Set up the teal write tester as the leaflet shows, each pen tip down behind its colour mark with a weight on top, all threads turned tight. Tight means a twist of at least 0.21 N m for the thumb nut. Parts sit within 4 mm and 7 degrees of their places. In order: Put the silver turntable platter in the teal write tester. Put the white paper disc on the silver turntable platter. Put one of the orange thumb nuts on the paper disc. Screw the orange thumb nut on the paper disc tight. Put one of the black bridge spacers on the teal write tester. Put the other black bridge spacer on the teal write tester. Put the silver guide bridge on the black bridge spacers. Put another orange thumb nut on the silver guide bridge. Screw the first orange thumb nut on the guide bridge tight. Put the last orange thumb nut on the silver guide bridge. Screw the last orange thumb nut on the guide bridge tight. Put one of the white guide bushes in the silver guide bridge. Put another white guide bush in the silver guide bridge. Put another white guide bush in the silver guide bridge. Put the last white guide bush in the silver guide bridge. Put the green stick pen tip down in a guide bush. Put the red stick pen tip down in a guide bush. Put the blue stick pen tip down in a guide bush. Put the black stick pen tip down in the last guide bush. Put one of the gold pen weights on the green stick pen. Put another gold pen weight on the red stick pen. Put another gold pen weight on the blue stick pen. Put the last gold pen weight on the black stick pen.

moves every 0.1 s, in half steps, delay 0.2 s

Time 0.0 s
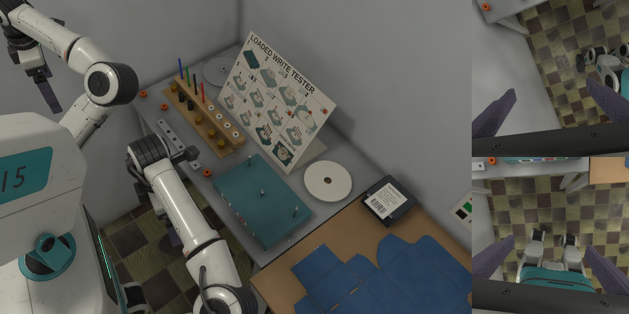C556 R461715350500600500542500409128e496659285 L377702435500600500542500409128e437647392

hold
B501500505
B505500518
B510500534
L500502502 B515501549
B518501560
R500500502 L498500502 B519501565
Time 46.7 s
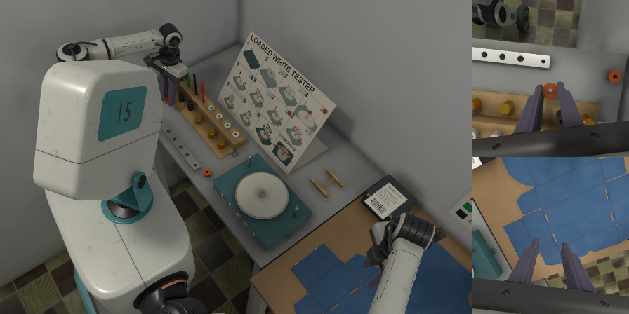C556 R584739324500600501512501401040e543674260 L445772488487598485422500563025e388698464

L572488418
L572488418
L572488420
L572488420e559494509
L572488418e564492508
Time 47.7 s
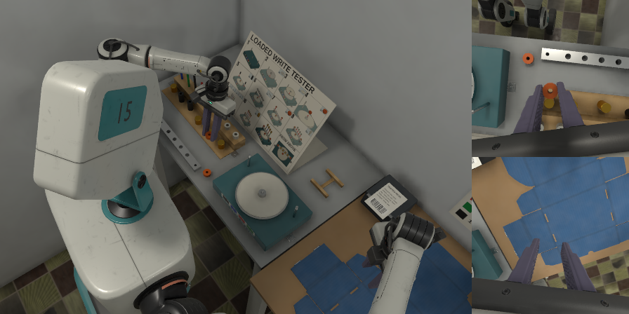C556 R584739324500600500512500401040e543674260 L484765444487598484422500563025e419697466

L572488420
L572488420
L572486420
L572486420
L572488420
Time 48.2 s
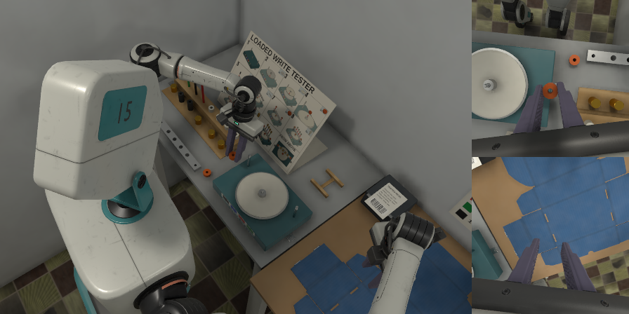C556 R584739324500600500512500401040e543674260 L504762422486598484422499563025e443696460

L569488423e575488449
Re498494502 L564490428
L547492445
L530494468
L513500487
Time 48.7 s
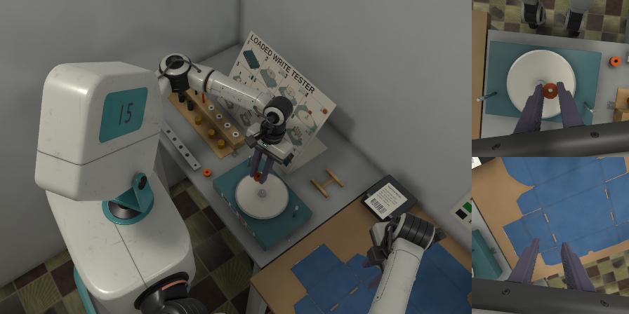C556 R584739324500600501512501401040e543673260 L521759402486598484422499563025e463693446

hold
hold
hold
L500510500
L500522500
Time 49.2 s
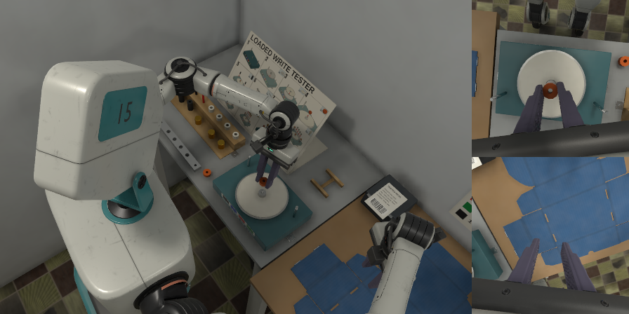C556 R584739324500600501512501401040e543673260 L523759400487598484422500563025e464693445

L500534502
L502544502
L502542500
L500534500
L500524500
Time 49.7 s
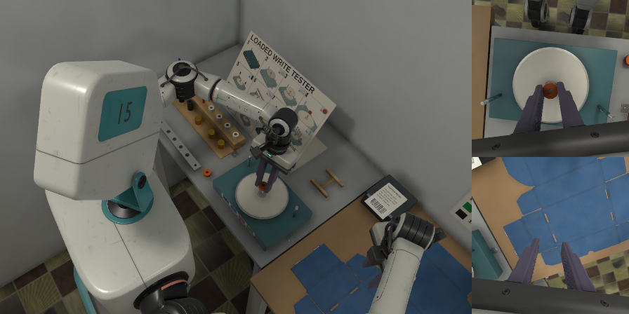C556 R584739324500600501512501401040e543673260 L523768400487598484422500563025e465698445

L500516502
hold
hold
hold
L502500502502500500510
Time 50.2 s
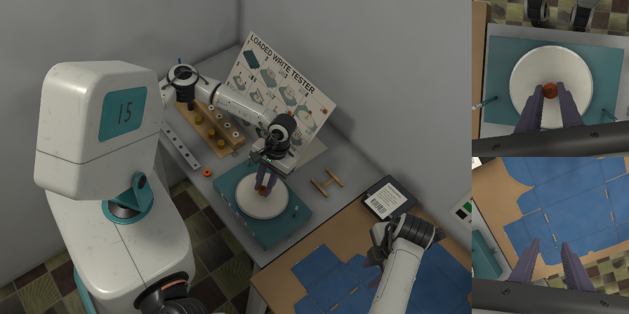C556 R584739324500600501512501401040e543673260 L523771400487598483422500563025e465700445

hold
hold
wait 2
L500500500
L500500500502500498500
L500500500507500495500
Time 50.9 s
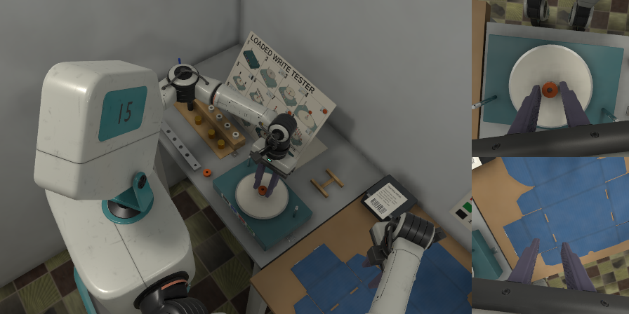C556 R584739324500600501512501401040e543673260 L523772400487598484422500563035e465700444

L500498500513500489500
L500496498518500484500
L500498500520500484500
L500502500515500489500
L500502500508478494500
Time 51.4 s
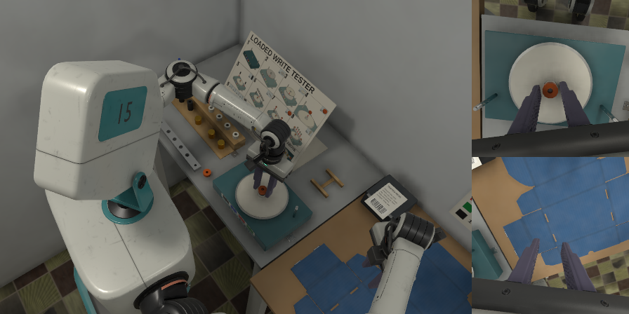C556 R583739324500600501512501401040e543673260 L523771400497600497422500563035e464696445

L500502500502438498500
L500502502500410500500
L498500500500402502500
L498500500500402502500
L500500498500402500500
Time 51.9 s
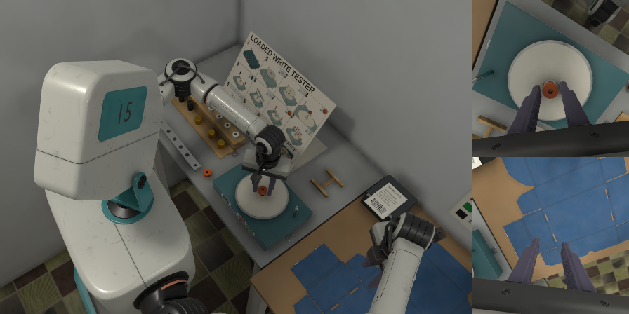C556 R584739324500600501512501401040e543673260 L523772401500600500400500509035e464695446

L500500500500424500500
L500500500500464500500
L500500500500490500500
hold
L500500500500500500465
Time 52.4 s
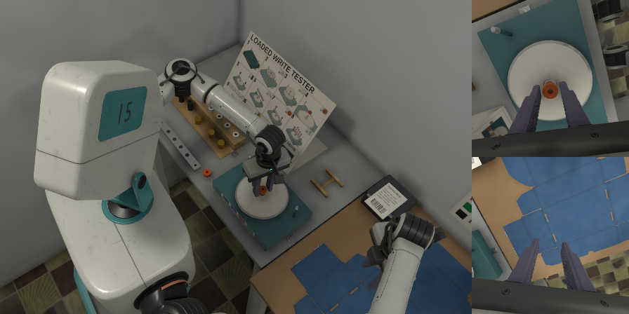C556 R584739324500600501512501401040e543673260 L523772400500600500410500457035e464695446

hold
hold
hold
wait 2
L500500500500526500500
L500500500500570500500
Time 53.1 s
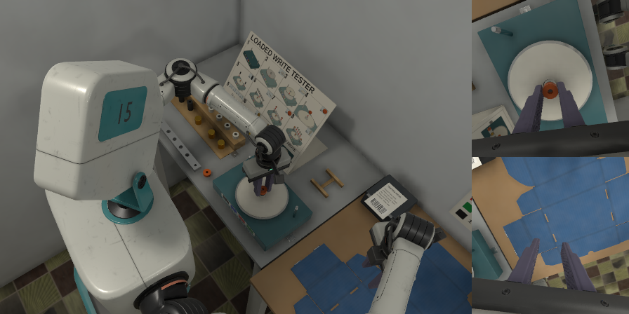C556 R584739324500600501512501401040e543673260 L523772400500600500410500457027e464695446

L500500500500600500500
L500500500500610500500
L500500500500610500500
L500500500500610500500
L500500500500610500500
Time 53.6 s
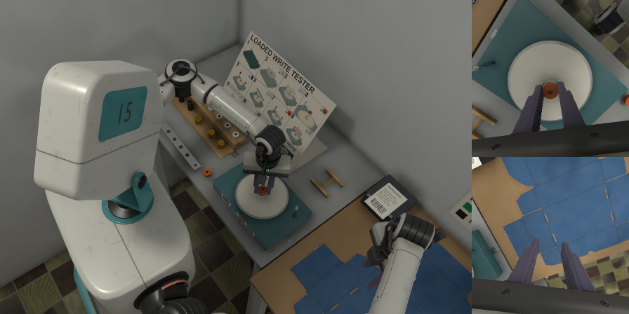C556 R584739324500600501512501401040e543673260 L523772400500600500405500531027e464696446

L500500500500612500500
L500500500500612500500
L500500502500610500500e500496500
L500500502500610500500
L500500502500610500500
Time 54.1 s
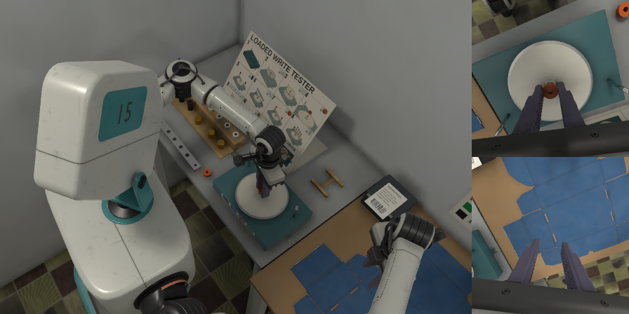C556 R584739324500600501512501401040e543673260 L523772400500600500479500598027e464697446

L500500502500610500500
L500500502500610500500
L500500502500612500500
L500500502500612500500
L500500502500610500500
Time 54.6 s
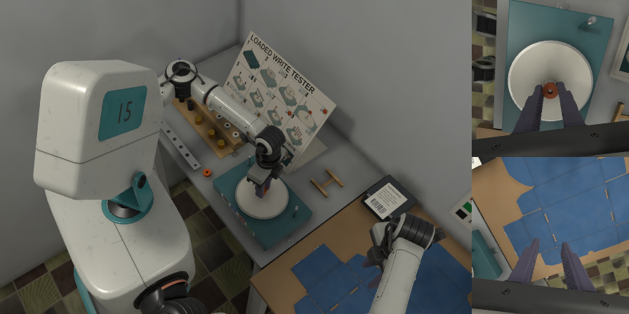C556 R584739324500600501512501401040e543673260 L523772400500600500574500567027e464697446

L500500502500610500500
L500500502500610500500
L500500502500610500500
L500500502500610500500
L500500502500610500500
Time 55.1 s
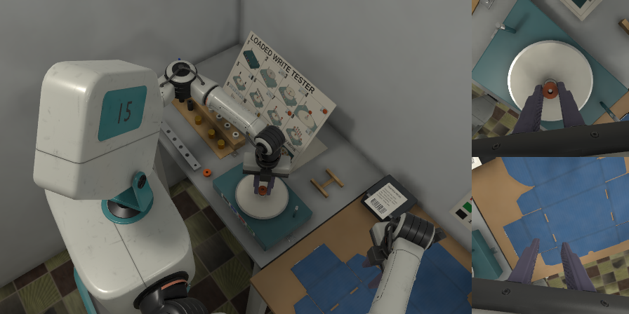C556 R584739324500600501512501401040e543673260 L523772400500600500595500470027e464698446

L500500502500612500500e500496502
L500500502500612500500
L500500502500610500500
L502500502500610500500
L502500502500586500500
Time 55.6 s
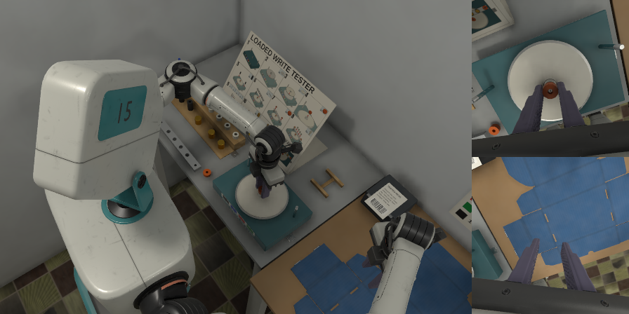C556 R584739324500600501512501401040e543673260 L523772400500600500522500402027e464698446

L500500500500542500500
hold
hold
L500500500500500500510
L500500500500500500508
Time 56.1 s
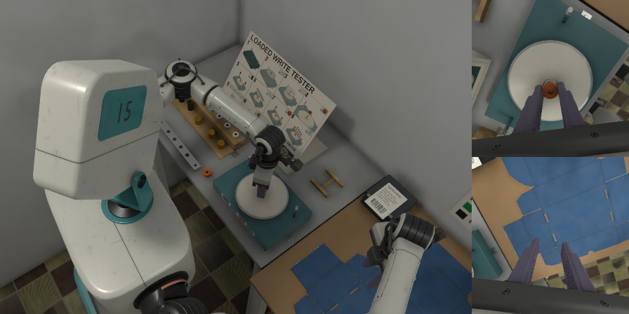C556 R584739324500600501512501401040e543673260 L523772400500600500473500404027e464698446

hold
hold
L500500500500492500500
L500500500500454500500
L500500500500412500500
L500500500500392500500
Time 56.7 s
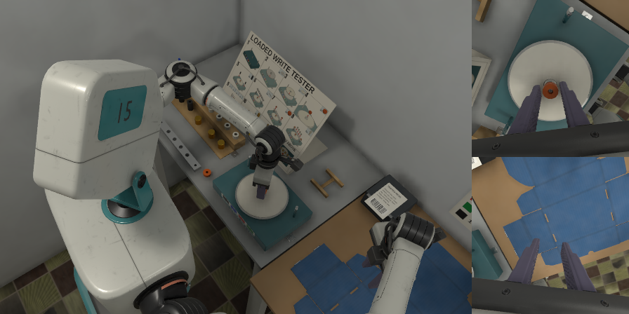C556 R584739324500600501512501401040e543673260 L523772400500600500479500402035e464698446

L500500500500390500500e502494500
L500500500500390500500
L500500500500390500500
L500502500498390500500
L500500500498390500500
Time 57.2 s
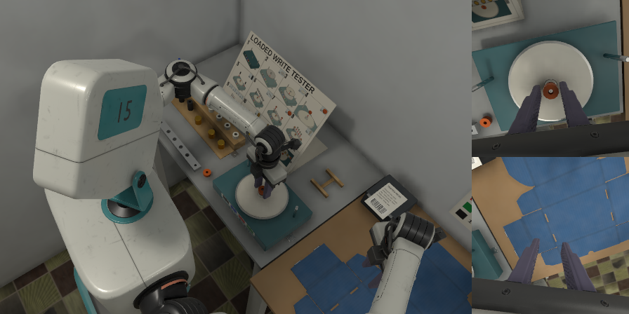C556 R584739324500600501512501401040e543672260 L523772400500600500571500430035e464697446

L500500500500390500500
Re498500500 L500500500500390500500e502494498
L500500500500390500500
L500500500500390500500
L500500500500390500500
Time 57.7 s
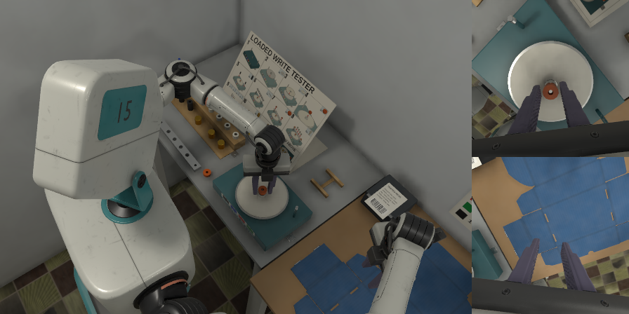C556 R584739324500600501512501401040e543673260 L523772400500600500597500526035e463697446

L500500500500390500500
L500500500500390500500
L500500500500388500500
L500500500500388500500
L500500500500390500500e503490497
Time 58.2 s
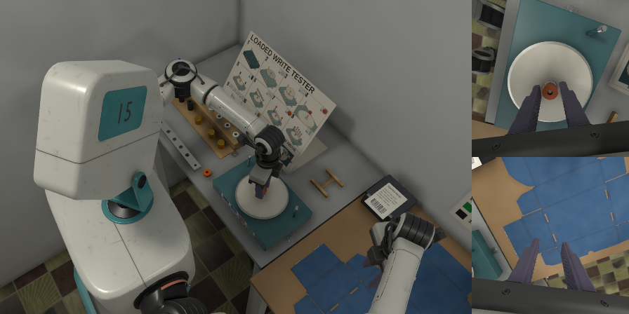C556 R584739324500600501512501401040e543672260 L523772400500600500527500596035e464697446

L500500500500390500500
L502498500500390500500
L500498500500390500500
L500500500500390500500
L500502500500390500500
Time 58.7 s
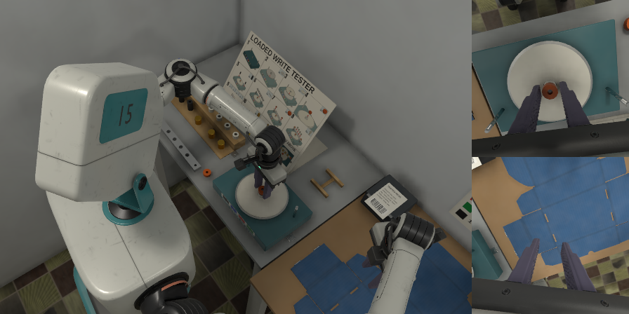C556 R584739324500600501512501401040e543673260 L523772400500600500430500571035e464696446

L500500500500390500500
L500500500500390500500
L500500500500398500500
L500500500500436502500
L500500500500476502500
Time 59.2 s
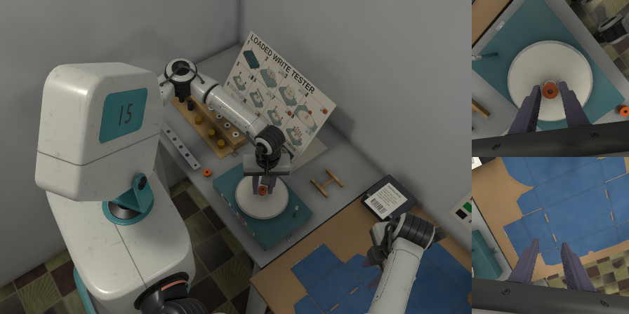C556 R584739324500600501512501401040e543673260 L523772400500600500403500477035e464696446

hold
L500500500500502500465
hold
hold
hold
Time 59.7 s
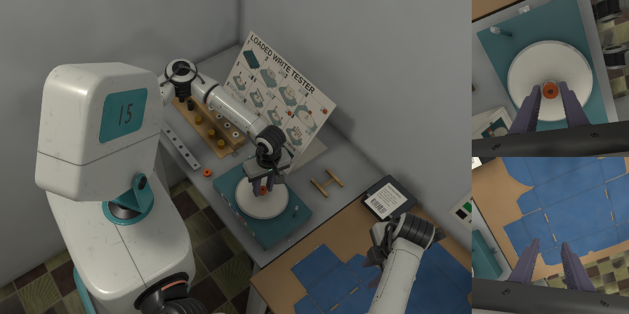C556 R584739324500600501512501401040e543673260 L523772400499600500409499459035e464696445

hold
hold
L500500500500506500500
L500500500500546500500
L500500500500588498500
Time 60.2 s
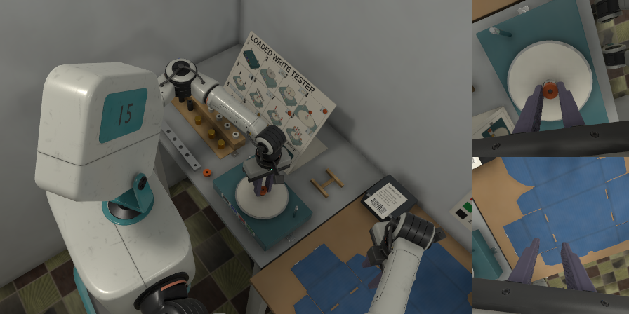C556 R584739324500600501512501401040e543673260 L523772400499600500409499459026e464696445

L500500500500606498500
L500500500500610500500
L500500500500612500500
L500500500500610498500
L500500500500610500500
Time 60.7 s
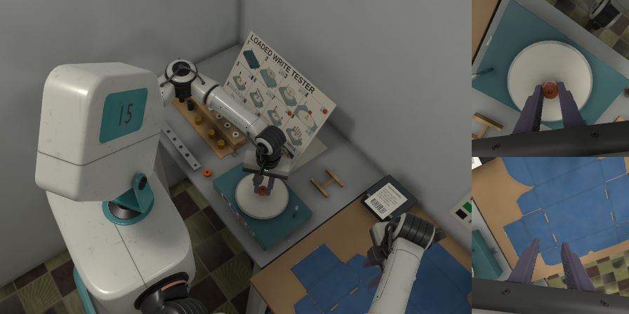C556 R584739324500600501512501401040e543673260 L523772400499600500409499542026e464697445

L500500500500610500500e500494500
L500500500500610500500
L500500502500612500500
L500500502498612500500
L500500502500610500500
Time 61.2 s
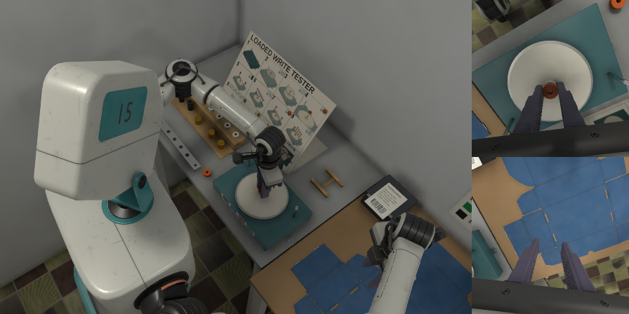C556 R584739324500600501512501401040e543673260 L523772400500600501490499600026e464696445

L500500502500610500500
L500500502500610500500
L500500502500610500500
L500500502500610500500
L500500502500612500500
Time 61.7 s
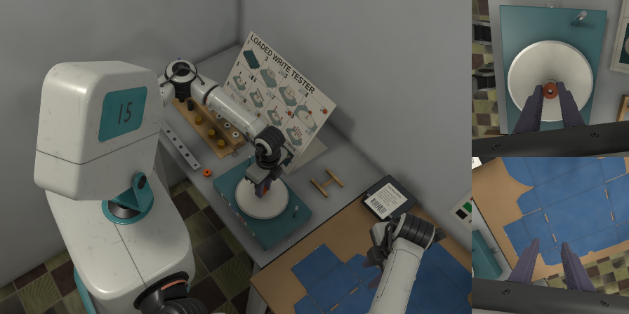C556 R584739324500600501512501401040e543673260 L523772400501600500581499558026e464697446

L500500502500612500500
L500500502500610500500
L500500502500610500500e503494497
L500500502500610500500
L500500502500610500500
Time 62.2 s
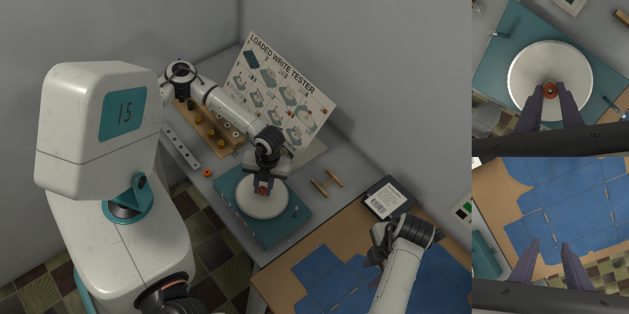C556 R584739324500600501512501401040e543673260 L523772400500600499591499459026e463697446

L500500502500610500500
L500500502500612500500
L502500502500612500500
L502500502500602500500
L500500502500564500500
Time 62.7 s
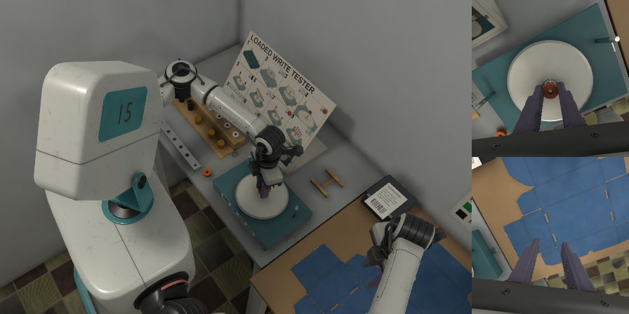C556 R584739324500600501512501401040e543673260 L523772400500600499510499401026e464698446

hold
L500500500500504500500
hold
L500500500500500500510
L500500500500500500509
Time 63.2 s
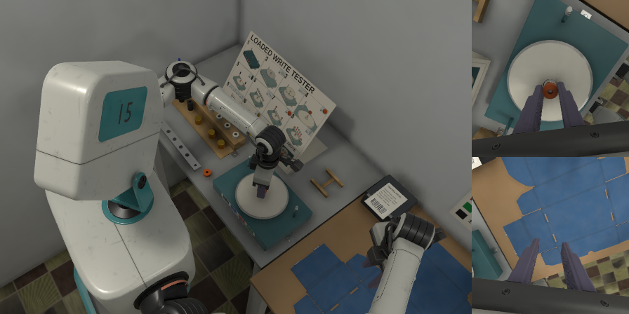C556 R584739324500600501512501401040e543673260 L523772400499600500471500404026e464698446

hold
hold
hold
hold
L500500500500492500500
L500500500500452500500
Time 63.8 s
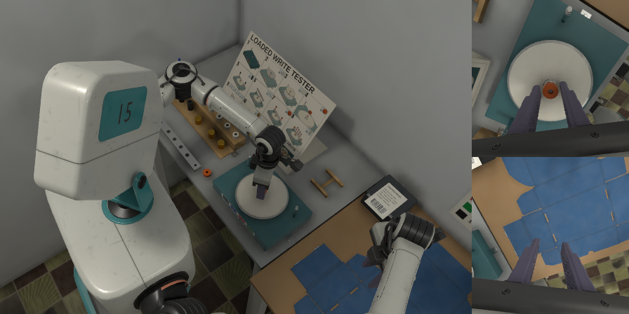C556 R584739324500600501512501401040e543673260 L523772400499600500471500404035e464698446

L500500500500412500500
L500500500500394500500
L500500500500390500500e500496502
L500500500500388500500
L500500500500388500500
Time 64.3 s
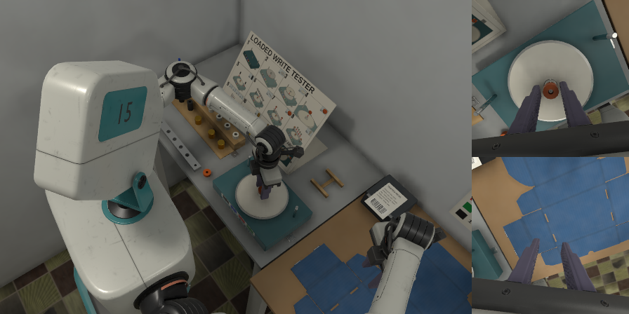C556 R584739324500600501512501401040e543673260 L523772400500600500545500411035e464698446

L500502500500390500500
L500500500500390500500
L500500500500390500500e500496502
L500500500500390500500
L500500500500390500500
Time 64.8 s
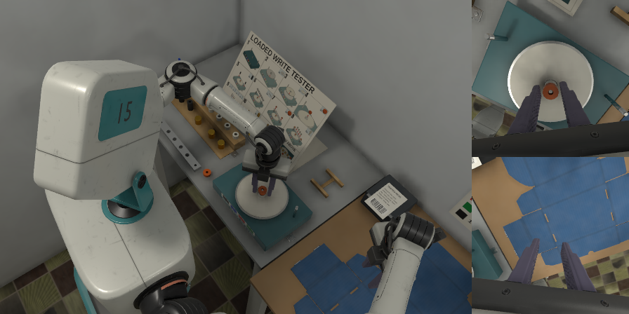C556 R584739324500600501512501401040e543672260 L523772400500600500600500494035e463698446

L500500500500390500500
L500500500500388500500
Re500500502 L500500500500388500500e500494498
L500500500500390500500
L500500500500390500500
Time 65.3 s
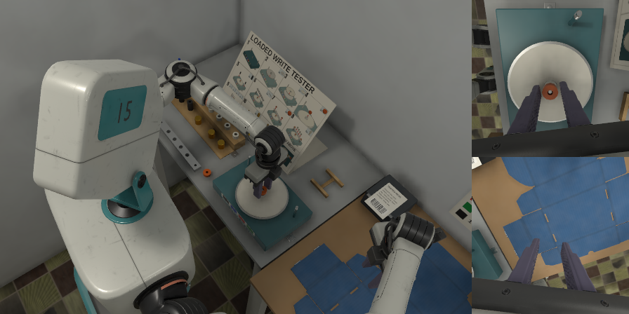C556 R584739324500600501512501401040e543672260 L523772400500600500555500584035e464697446

L502498500500390500500
L502500500500390500500
L500500498500390500500
L500500500500388500500
L500500500502388500500
